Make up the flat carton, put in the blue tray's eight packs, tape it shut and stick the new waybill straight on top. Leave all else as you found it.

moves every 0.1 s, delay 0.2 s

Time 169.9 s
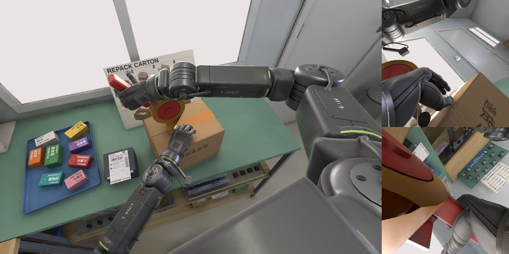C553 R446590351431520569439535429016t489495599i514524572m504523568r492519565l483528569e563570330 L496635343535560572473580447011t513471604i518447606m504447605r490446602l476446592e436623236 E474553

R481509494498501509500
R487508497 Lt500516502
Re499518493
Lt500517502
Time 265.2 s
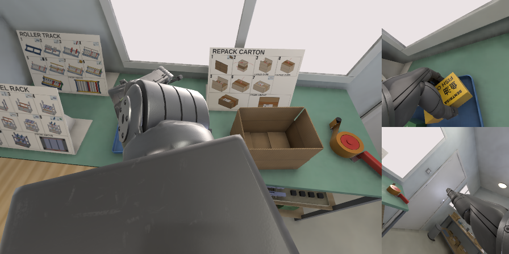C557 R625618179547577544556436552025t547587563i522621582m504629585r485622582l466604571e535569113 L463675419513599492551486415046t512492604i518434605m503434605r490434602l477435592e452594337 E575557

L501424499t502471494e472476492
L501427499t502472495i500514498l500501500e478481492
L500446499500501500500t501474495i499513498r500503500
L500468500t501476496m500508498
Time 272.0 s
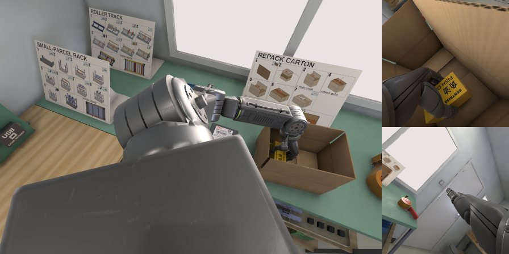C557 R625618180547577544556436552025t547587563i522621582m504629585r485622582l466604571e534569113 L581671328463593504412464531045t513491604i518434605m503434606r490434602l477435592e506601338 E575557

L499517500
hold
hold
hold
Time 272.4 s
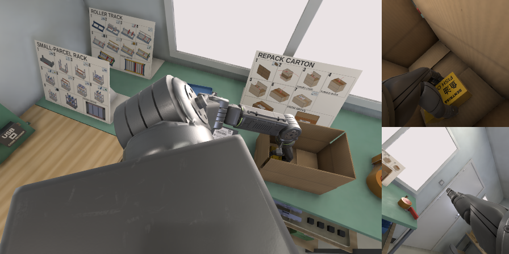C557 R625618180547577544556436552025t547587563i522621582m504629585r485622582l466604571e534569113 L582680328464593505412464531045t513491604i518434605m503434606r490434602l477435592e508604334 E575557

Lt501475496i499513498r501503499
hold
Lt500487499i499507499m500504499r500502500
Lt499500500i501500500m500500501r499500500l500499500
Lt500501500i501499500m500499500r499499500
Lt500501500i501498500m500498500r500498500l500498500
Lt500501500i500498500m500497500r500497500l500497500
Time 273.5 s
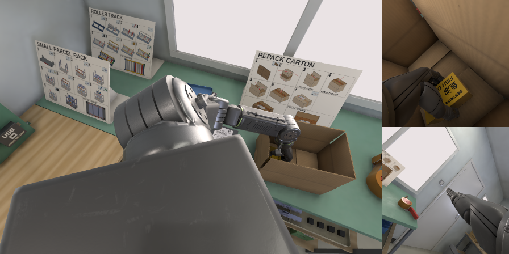C557 R625618180547577544556436552025t547587563i522621582m504629585r485622582l466604571e534569113 L581680328464593505412464530051t513495604i518430605m503432605r489430602l477431592e508604334 E575557

Lm500499500
Lt500499500i499499500m500501500l500499500
Lt500498500m500502500
L499498500l500499500
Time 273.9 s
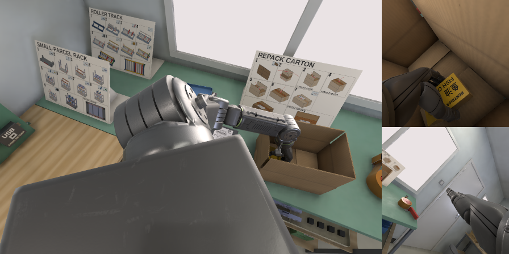C557 R625618180547577544556436552025t547587563i522621582m504629585r485622582l466604571e534569113 L581680328464593505412464530060t513498604i518427605m503425605r489426602l477426592e508604334 E575557

L499496500t500498500
L499489500t500498500
L499479500
L499464500500500499500
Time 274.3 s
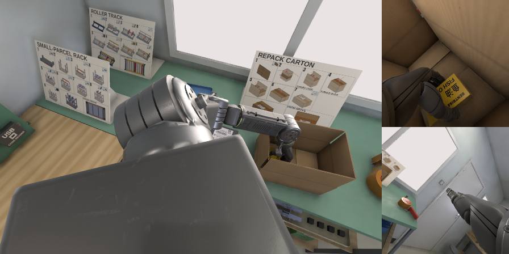C557 R625618180547577544556436552025t547587563i522621582m504629585r485622582l466604571e534569113 L581680328464593505412464530058t513497604i517426605m503426605r489426602l477425592e508604334 E575557

L501447500500500496500
L503430500500500488500t500499500
L506416499500500477500
L506410500500499467500
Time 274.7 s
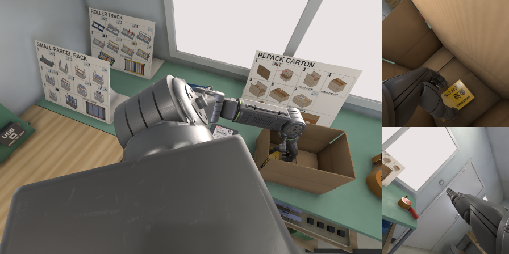C557 R625618180546577544556436552025t547587563i522621582m504629585r485622582l466604571e534569113 L582665328468595505410468530056t513495604i517426605m503426605r489426602l477425592e503600340 E575557

L504411501500498459500
L494423510500493459500
L479440522498486465500e433471517
L460461537496479476500e428467512
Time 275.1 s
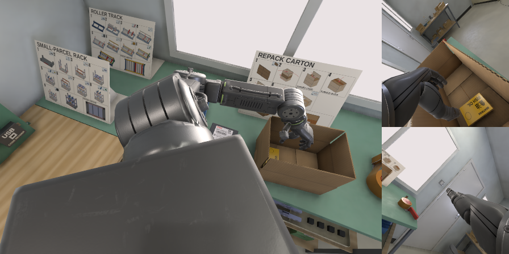C557 R625618180546577545556436552025t547587563i522621582m504629585r485622582l466604571e534569113 L585641328501600506404499528056t513495604i517426605m503426605r489426602l477425592e492594347 E575557

L444479550492473486500e425468503
L435495559490468493500
L430507564488465498500
L429518567487464501500
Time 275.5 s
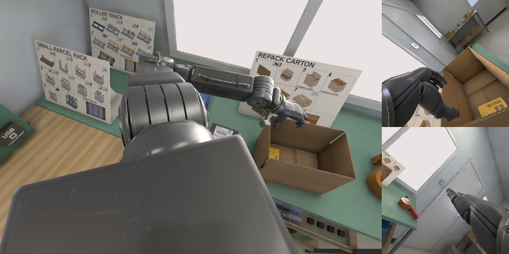C557 R625618180546577545556436552025t547587563i522621582m504629585r485622582l466604571e534569113 L575629340526597504403526505056t513495604i517426605m503426605r489426602l477425592e470584352 E575557

L428528568486463503500
L429535568485462504500
L429540567485462505500
L429542567484462505500
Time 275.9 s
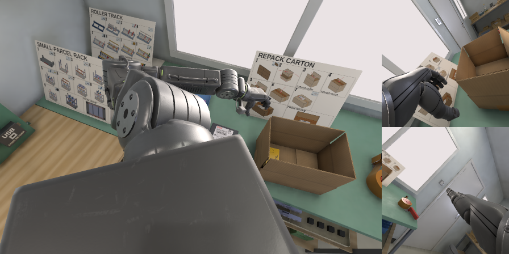C557 R625618180546577545556436552025t547587563i522621582m504629585r485622582l466604571e535569113 L554634360525597499409523465056t513495604i517426605m503426605r489426602l477425592e450582345 E575557

L429543566484462505500
L430543566484462504500
L430544565484462504500
L430544565484462505500
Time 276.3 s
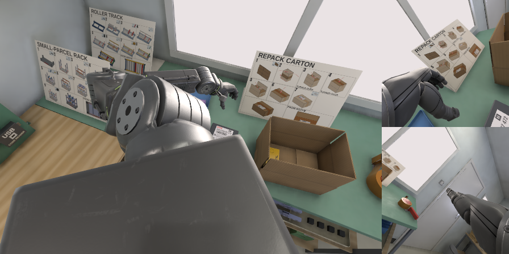C557 R625618180547577544556436552025t547587563i522621582m504629585r485622582l466604571e535569113 L533647381522597491430510429056t513495604i517426605m503426605r489426602l477425592e442585337 E575557

L430543565484462505500
L440536554487468504500
L460523535492478503500
L479511517
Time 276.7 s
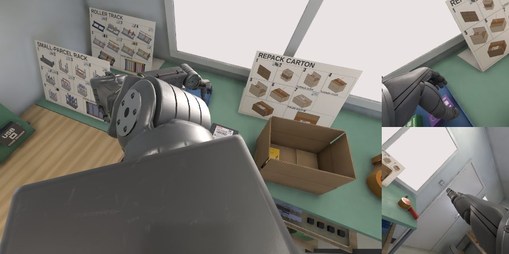C557 R625618180547577544556436552025t547587563i522621582m504629585r485622582l466604571e535569113 L512660401523596482463492407056t513495604i517426605m503426605r489426602l477425592e444588337 E575557

hold
hold
hold
L498508500t500502500i500498500m500498500r500498500l500498499
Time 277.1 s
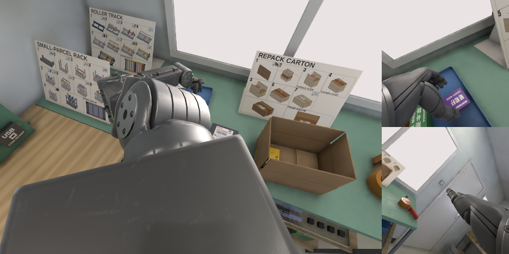C557 R625618180547577544556436552025t547587563i522621582m504629585r485622582l466604571e535569113 L505664407524595481477486404056t513495604i517426605m503426605r489426602l477425592e447589338 E575557

L498516501500499500500
L497523501
L498526501500498500500
L498527500
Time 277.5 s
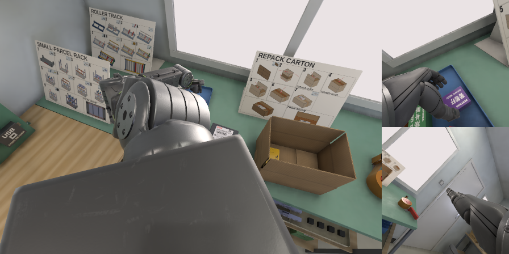C557 R625618180547577544556436552025t547587563i522621582m504629585r485622582l466604571e535569113 L505667407524595481477486404059t513496604i517425605m503425605r489425602l477425592e448590338 E575557

L499528499
L499528499
L499527499
L499519500
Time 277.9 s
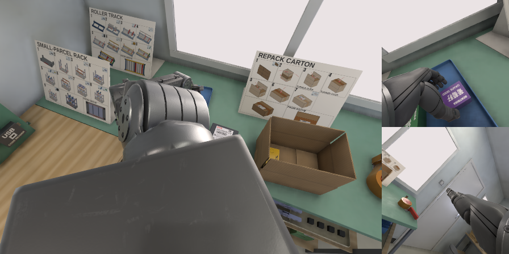C557 R625618180547577544556436552025t547587563i522621582m504629585r485622582l466604571e535569113 L504676408524595481479486403060t513497604i517424605m503425605r489424602l477426592e453595338 E575557

hold
hold
hold
L499500499
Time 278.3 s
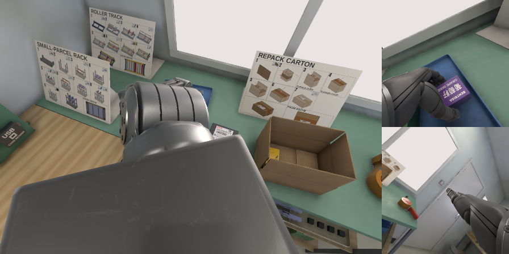C557 R625618180547577544556436552025t547587563i522621582m504629585r485622582l466604571e535569113 L504682408524595481479486403060t513497604i517424605m503425605r489424602l477426592e458599337 E575557

hold
Lt500494500i500506500m500506500r500506500l499504500
Lt500488500i500511500m500511500r500512500l499510500
Lt500488500i500512500m500512500r500512500
Lt500490500i500504500m500502500r500505500l500502498
Lt501476495i500510498m500504498r500503500l500500499
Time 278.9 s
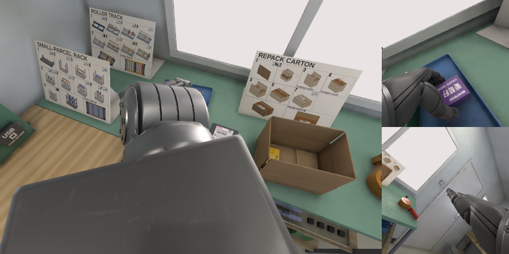C557 R625618180547577544556436552025t547587563i522621582m504629585r485622582l466604571e535569113 L504682408524595481479486403050t513492604i517430605m503430605r489429602l477431593e458599337 E575557

Lt503461487i500517496m501508497r500504499
Lt503460485i500521495m501511497r500506499
Lt503461484i500524494m501514497l500502500
Lt502463486m500514497l500504500
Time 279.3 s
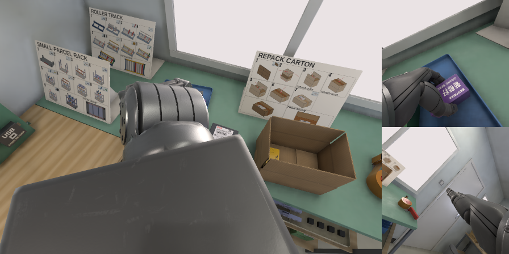C557 R625618180547577544556436552025t547587563i522621582m504629585r485622582l466604571e535569113 L504682408524595481479486403041t514486604i517433605m503433605r489433602l477434592e458599337 E575557

Lt501467489i499520496m500513498r501506499l500502500
L499499500t500472491i499517497m500511498r501505499l500502500
L499498500t499477494i500514498m500507499
L499493500t498482496i500511499m500506499r500503500
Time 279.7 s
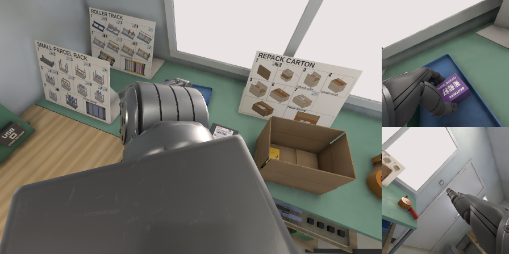C557 R625618180547577544556436552025t547587563i522621582m504629585r485622582l466604571e535569113 L504682408524595481479486403040t515486605i518433605m503433605r489434602l477436592e458599337 E575557

L499485500t497485497i500509499m501505499r500502500l501501500e488489503
L502474497501502500500t497486498i500508499
L508462491502505499500i500509499
L519454480505511499500t499479495i500512498m500507498r501503500l500501500
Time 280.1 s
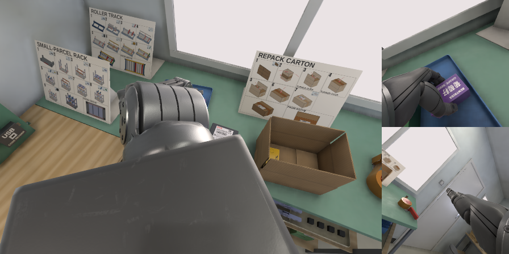C557 R625618180547577544556436552025t547587563i522621582m504629585r485622582l466604571e535569113 L504681408524595481479486403041t514487604i517433605m503433605r489434602l477436592e457598337 E575557

L533451467508518498500t500472493i500514498m500508498r501504499
L545452455511525497500t501469491i500515497m500509498
L554454447513530497500t501468491i500516497
L558455442514533496500t501469491
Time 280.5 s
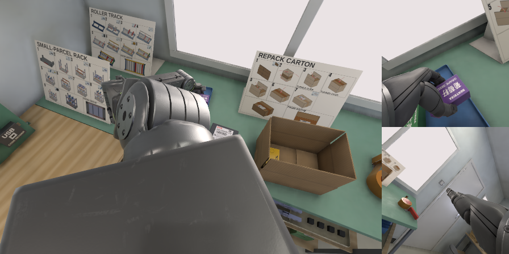C557 R625618180547577544556436552025t547587563i522621582m504629585r485622582l466604571e535569113 L509668403523596484470491405041t513487605i517434605m503434605r490434602l477435592e448591337 E575557

L561455440514534496500t501471492
L561455439514535496500t501473492i500514497m500508498
L562455439514535496500t500475494i500513498
L561456439514535496500t500476495i500512498m500507499r500503500
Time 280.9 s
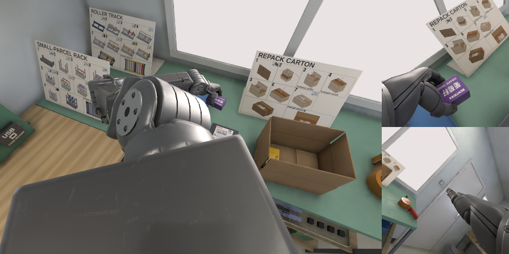C557 R625618180547577544556436552025t547587563i522621582m504629585r485622582l466604571e535569113 L526654387522597491441506420040t513487605i518434605m503434605r490434602l477435592e442589335 E575557

L561456439515535496500t500477495
L561458439514535496500t500478495i500511498m500506499
L562461438514534496500t500479496
L563469437512533497500
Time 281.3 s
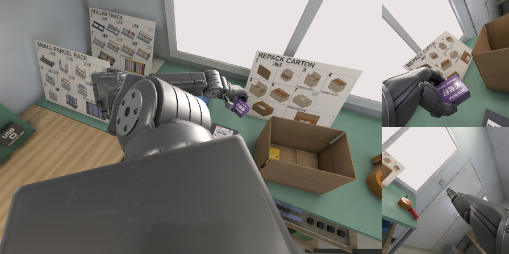C557 R625618180547577544556436552025t547587563i522621582m504629585r485622582l466604571e535569113 L545640368523597498416519449041t513487605i518434605m503434605r490434602l477435592e445586339 E575557

L565478436511531498500t500477495
L566486436510530500500t500476494i499512498m501507498
L566492436510529500500t500474494
L567495436509529500500t501473493i500513498r500504499
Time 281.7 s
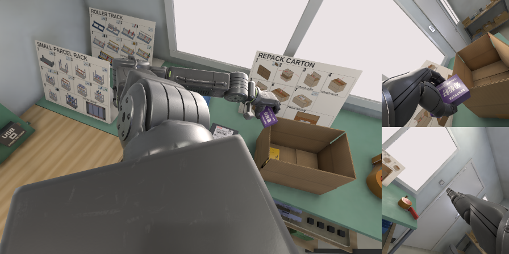C557 R625618180547577544556436552025t547587563i522621582m504629585r485622582l466604571e535569113 L565630348526597503405526485041t513488605i518434605m503434605r490434602l477435592e458583348 E575557

L568497434509529500500t501472493i500514498m500508499
L558496443507524500500
L538496461505517500500m500508498
hold
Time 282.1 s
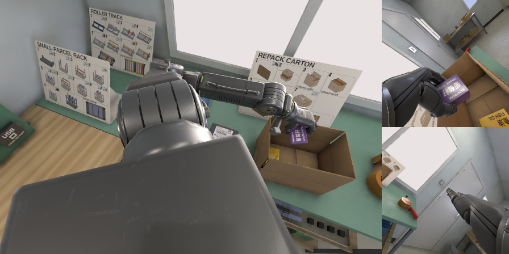C557 R625618180547577544556436552025t547587563i522621582m504629585r485622582l466604571e534569113 L586629328526596505405525517041t513487604i518434605m504434605r490434602l477435592e480590350 E575557

Lt500474494i500513498r500503500
Lt500475494m500507499
L499499500t500476494i500512498
L500503500499500501500
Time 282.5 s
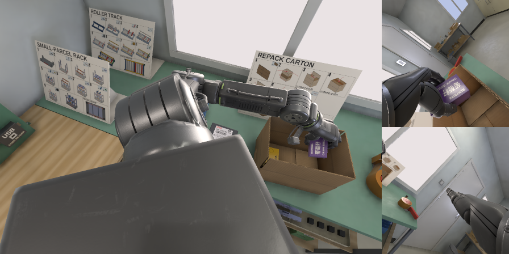C557 R625619180546577544556436552025t547587563i522621582m504629585r485622582l466604571e534569113 L595628319526596506408523531041t513487605i517434605m503434605r489434602l477435592e491594347 E575557

L500520499495500511500t500477495
L500540497490500523500
L499555496486501532500
L498563495485501536500
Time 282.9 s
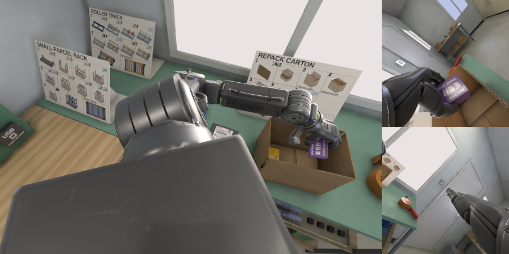C557 R625618180547577544556436552025t547587563i522621582m504629585r485622582l466604571e534569113 L596631318521598503407519531041t513487605i518434605m503434606r489434602l477435592e495595346 E575557

L498564495485501535500
L498565495487501532500
L498564495491501523500t500478495i500511498m501506498
L498563496495501513500
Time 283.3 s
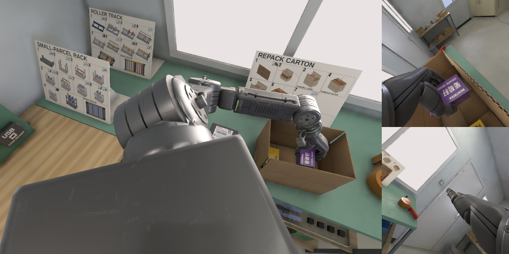C557 R625619180547577544556436552025t547587563i522621582m504629585r485622582l466604571e534569113 L594649317488599489405492531041t513487605i518434605m503434606r489434602l477435592e505597342 E575557

L498557498
L498550500500500502500t500476495i500512498m500507499
L498539501t501475494i500513498r501504499
L498530501t501474494m500508499
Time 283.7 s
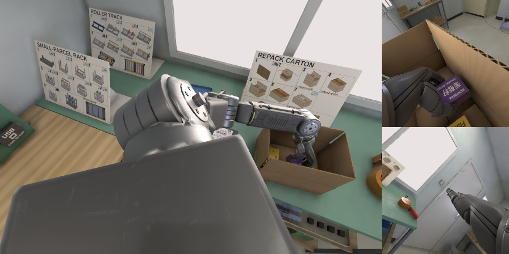C557 R624619180547577544556436552025t547587563i522621582m504629585r485622582l466604571e534569113 L593669315468593481409475534041t513487604i518434605m504434605r489434602l477435592e515602332 E575557

L499518501
Lt500475494
hold
hold
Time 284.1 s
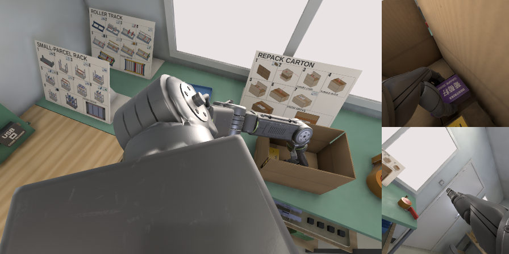C557 R625619180547577544556436552025t547587563i522621582m504629585r485622582l466604571e534569113 L593680315467592481409474533041t513487605i518434605m503434606r490434602l477435592e519604326 E575557

Lt500476494i499512498m500507498r500503500
hold
hold
hold
L498498501
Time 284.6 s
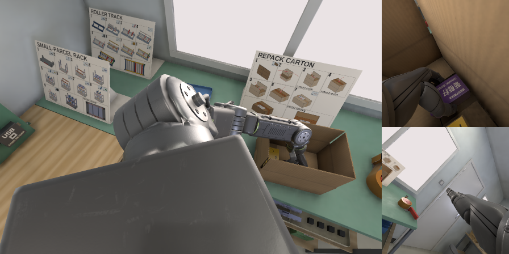C557 R625619180547577544556436552025t547587563i522621582m504629585r485622582l466604571e534569113 L593681315467593482409474533041t513487604i517434605m503434605r490434602l477435592e520604326 E575557

hold
hold
L499499500
hold
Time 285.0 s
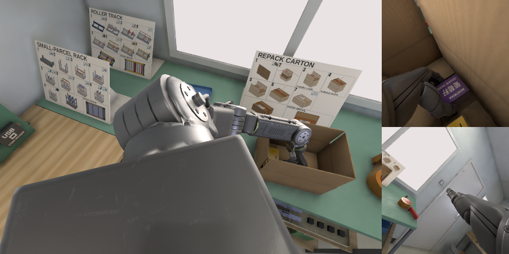C557 R625619180547577544556436552025t547587563i522621582m504629585r485622582l466604571e534569113 L593681316467593482409474533041t513487604i517434605m503434605r490434602l477435592e519604326 E575557

hold
Lt500488498i500507499m500504499r500502500
Lt500501500i500501500m500501500r500501500l500500501
Li500499500m500499500r500499500l500499500
Lt500501500i500498500m500498500r500498500l500498500
Lt500501500i500497500m500497500r500497500l500497499
Lt500502500i500497500m500497500r500496500l500496500
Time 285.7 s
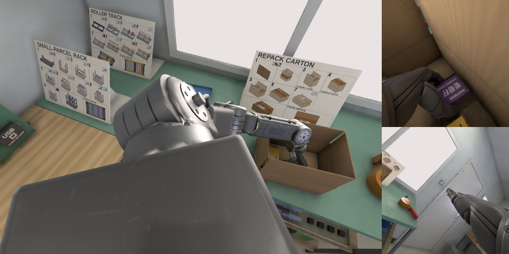C557 R625619180547577544556436552025t547587563i522621582m504629585r485622582l466604571e534569113 L593681316467593482409474533044t513490605i517433605m503433605r489434602l477435592e520604326 E575557

Lt500505500i500495500m500495500r500496500l500493500
Lt500503500i500498500m500498500
Lr500498500l500496500
Li501500500
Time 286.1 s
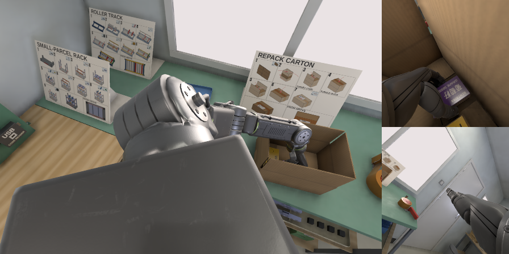C557 R625619180547577544556436552025t547587563i522621582m504629585r485622582l466604571e534569113 L593681316467593482409474533052t513493605i517428605m503429605r489429602l477428592e520604326 E575557

Lt500499500
hold
L499498500
L499496500
L498490501
L498481501
L498466501500500499500
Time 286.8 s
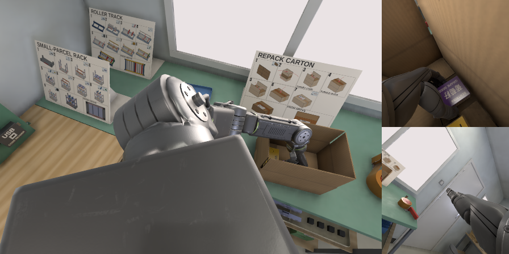C557 R625619180547577544556436552025t547587563i522621582m504629585r485622582l466604571e534569113 L593680315467593482409474533052t513493605i518428605m503429605r489428602l477426592e519604326 E575557

L498450501
L499436501502500494500
L498427503505500487500
L497424505509499478500
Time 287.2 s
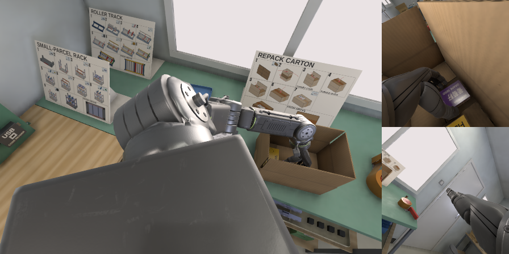C557 R625619180546577545556436552025t547587563i522621582m504629585r485622582l466604571e534569113 L593672316468593482409475533052t513493605i518428605m503429605r489428602l477426592e516603331 E575557

L496425506512499469500
L496427506514499464500
L496428506515500461500
L497440504513500467500
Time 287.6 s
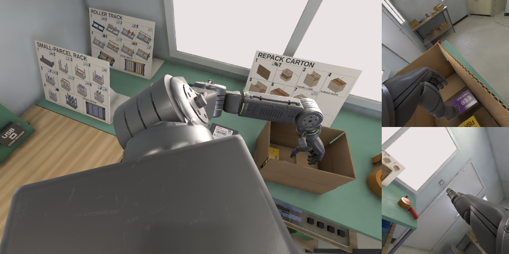C557 R625619180546577545556436552025t547587563i522621582m504629585r485622582l466604571e534569113 L594649317487599490405491530052t513493605i518428605m503429605r489428602l477426592e504598342 E575557

L498461502508501478500
hold
L500493500
hold
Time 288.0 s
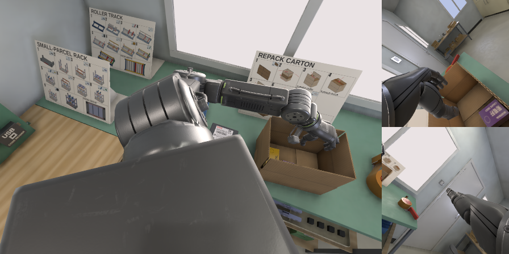C557 R625618180547577544556436552025t547587563i522621582m504629585r485622582l466604571e535569113 L595630319523597505407521531052t513493605i518428605m503429605r489428602l477426592e492594348 E575557

hold
L498473501
L498448501
L498425501
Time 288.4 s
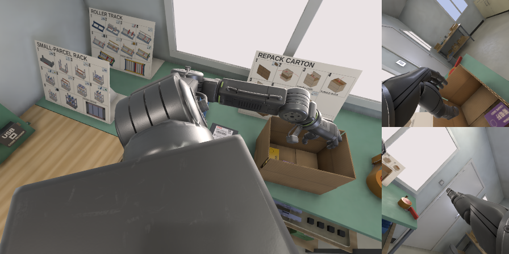C557 R625619180546577544556436552025t547587563i522621582m504629585r485622582l466604571e534569113 L595628319527596505408524532052t513493605i518428605m503429605r489428602l477426592e491593348 E575557

L499418500
L499416500500500500500
L499420499
L498441499
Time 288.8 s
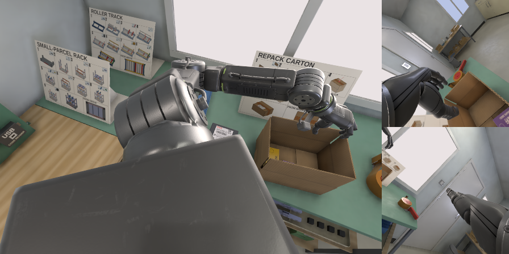C557 R625618180547577544556436552025t547587563i522621582m504629585r485622582l466604571e534569113 L595606320527596505408524532052t513493605i518428605m503429605r489428602l477426592e495585353 E575557

L498466499
L498486500
hold
hold
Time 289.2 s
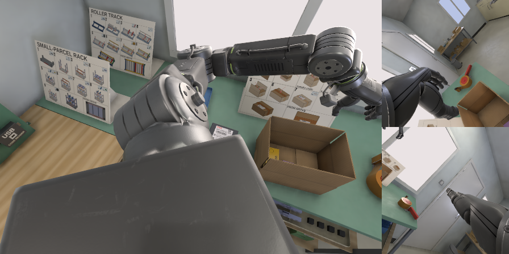C557 R625619180547577544556436552025t547587563i522621582m504629585r485622582l466604571e534569113 L595588319527596505408524532052t513493605i518428605m503429605r489428602l477426592e499580354 E575557

hold
R498501500 L499502500
R498505500e501507500 L499506500e500507500
R498513500e501514500 L498514500e500514500
R499521500e501522500 L498522500e500523500
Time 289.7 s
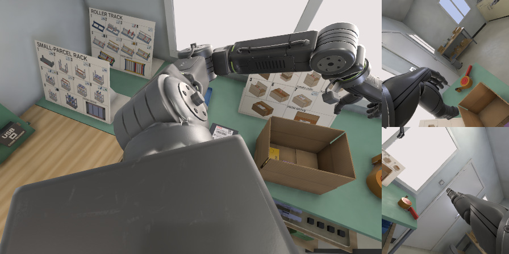C557 R625619180547577544556436552025t547587563i522621582m504629585r485622582l466604571e534569113 L595588319527596505408524532052t513493605i518428605m503429605r489428602l477426592e499580354 E575557

R499529500e501529501 L499529500e500528499
R499532500e501532502 L499532500e499530499
R499531500e500532501 L499531500e499529499
R499529500e500530501 L499529500e499529500
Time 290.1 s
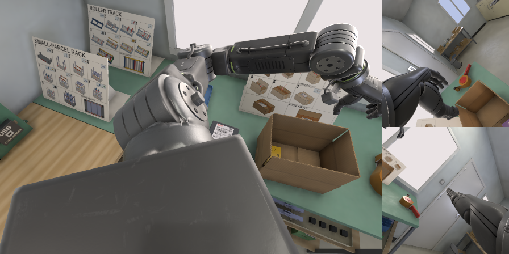C557 R625619180546577544556436552025t547587563i522621582m504629585r485622582l466604571e534569113 L595588319527596505408524532052t513493605i518428605m503429605r489428602l477426592e499580354 E575557

R498528500e500529500 L498528500e500528500
R498527500e501528500 L498528500e501529500
R498528500e501529500 L499529500e501530500
R499529500e501530500 L499529500e501531499
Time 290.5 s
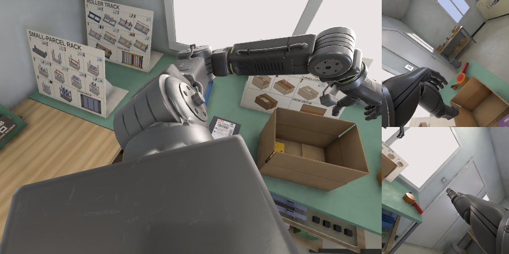C557 R625620180547577544556436552025t547587563i522621582m504629585r485622582l466604571e534571114 L595590319527596505408524532052t513493605i518428605m503429605r489428602l477426592e499580354 E575557

R499529500e501530500 L499529500e501530499
R499528500e500529500 L499528501e500529500
R498527500e500528500 L499527500e501529500
R498524500e500527499 L499525500e502528500
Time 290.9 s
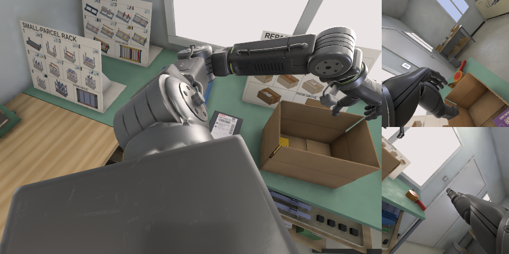C557 R625620180547577544556436552025t547587563i522621582m504629585r485622582l466604571e534570113 L595590319527596505408524532052t513493605i518428605m503429605r489428602l477426592e499580354 E575557

R498519500e500523499 L499520500e503526500
R499512500e501515499 Le503517500
hold
hold
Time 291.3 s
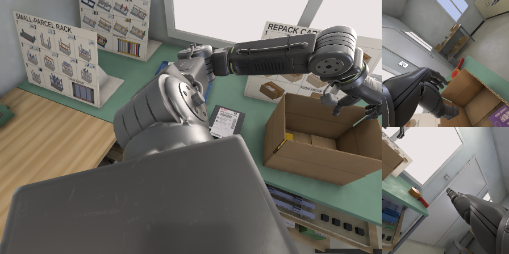C557 R625619180546577544556436552025t547587563i522621582m504629585r485622582l466604571e534570113 L595589319527596505408524532052t513493605i518428605m503429605r489428602l477426592e499580354 E575557

L498501500
hold
hold
hold
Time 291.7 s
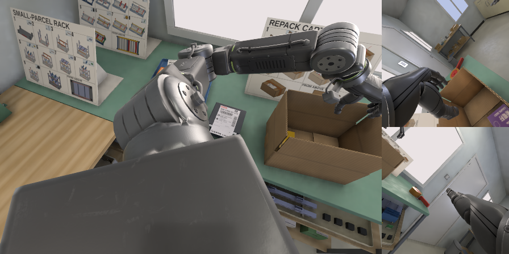C557 R625618180547577544556436552025t547587563i522621582m504629585r485622582l466604571e534569113 L595588319527596505408524532052t513493605i518428605m503429605r489428602l477426592e499580354 E575557

L508494523506496495500t500504500i500497500m500496500r500497500l500497499
L517488546512492491500
L521483566516488487500r500497500
L518480574517487485500
